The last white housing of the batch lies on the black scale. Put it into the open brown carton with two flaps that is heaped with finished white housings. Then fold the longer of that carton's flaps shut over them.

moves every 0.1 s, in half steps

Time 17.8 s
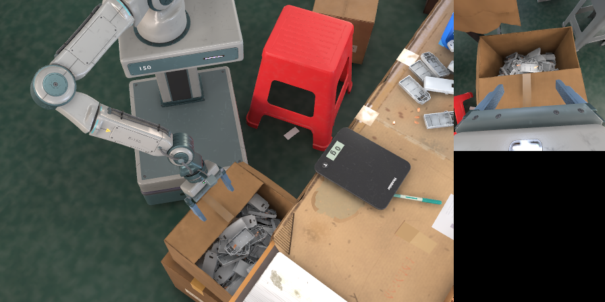C562 R472856399537587468435500424110e379759436

R495458504
R498480504
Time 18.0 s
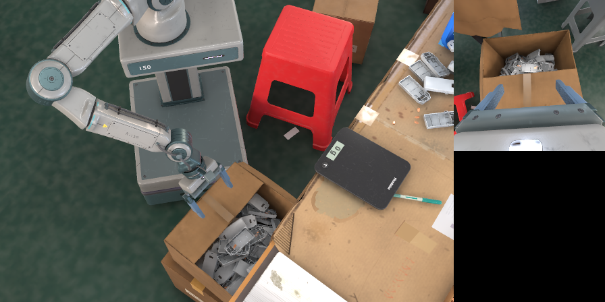C562 R472852399537587468435500424110e378754437

hold
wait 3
R500500500
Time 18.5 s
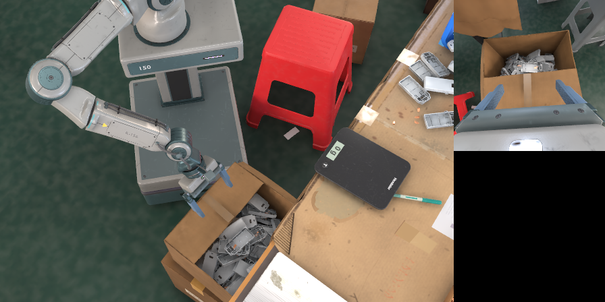C562 R472852400537587468435500424110e377754437

R497498501
R497494501
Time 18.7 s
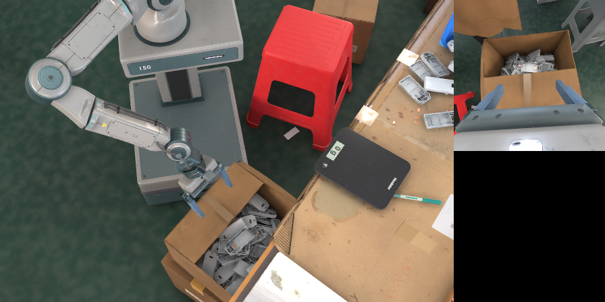C562 R471852400537587468435500424110e377754437

hold
hold
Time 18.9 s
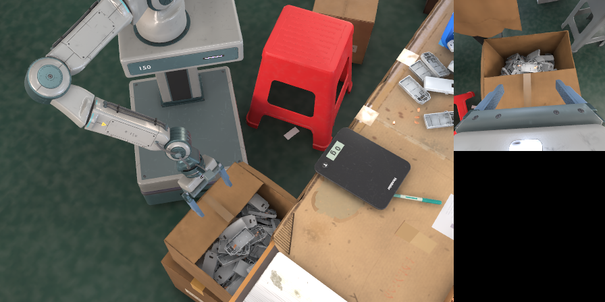C562 R471851400537587468435500424110e377753437

hold
hold
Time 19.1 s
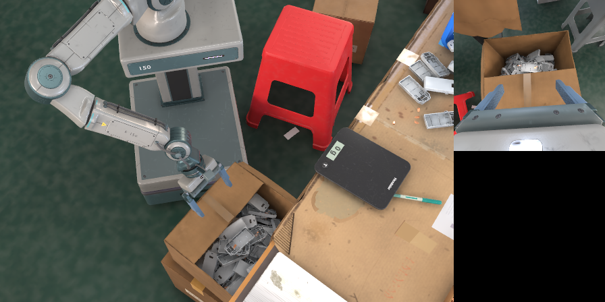C562 R471851400537587468435500424110e377753437

hold
hold
